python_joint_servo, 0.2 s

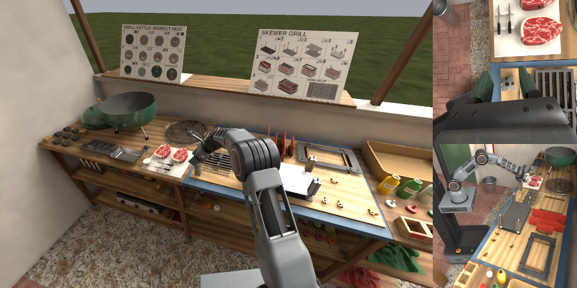R joints -10 47 76 50 49 84, 640 209 130, 18 62 -77, 96 -28 0, 50. Torso joints 460. Base. Camera 26 159 718, 77 -7 -63, -9 -100 0
arm.servo_j([-0.168, 0.824, 1.331, 0.870, 0.856, 1.474])
arm.gripper.move(0.050)
torso.move(0.460)
base.move(0.000, 0.000, 0.000)

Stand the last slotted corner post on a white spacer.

arm.servo_j([-0.169, 0.824, 1.333, 0.874, 0.852, 1.471])
